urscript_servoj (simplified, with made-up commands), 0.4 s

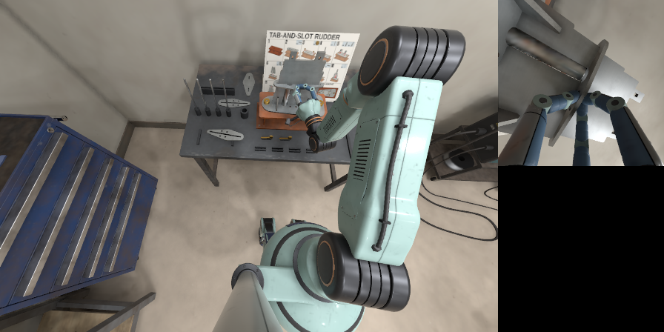R joints 6 48 122 -24 -93 1, 594 35 978, 95 31 8, -8 -1 100, 1, tips 0 -11 145, 4 5 143, -6 5 144. Torso joints 276. Base. Camera 29 213 1500, 37 2 -93, 5 -100 0
servoj([0.1079, 0.8355, 2.1249, -0.4222, -1.6174, 0.0182])
rq_move(253)
set_thumb([0.000, -0.011, 0.145])
set_index([0.004, 0.005, 0.143])
set_middle([-0.006, 0.005, 0.144])
set_torso([0.276])
set_base([0.000, 0.000, 0.0000])

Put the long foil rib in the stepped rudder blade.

servoj([0.1074, 0.8616, 2.1110, -0.4220, -1.6321, 0.0128])
rq_move(219)
set_thumb([0.000, 0.011, 0.131])
set_index([-0.018, -0.011, 0.123])
set_middle([0.018, -0.010, 0.123])
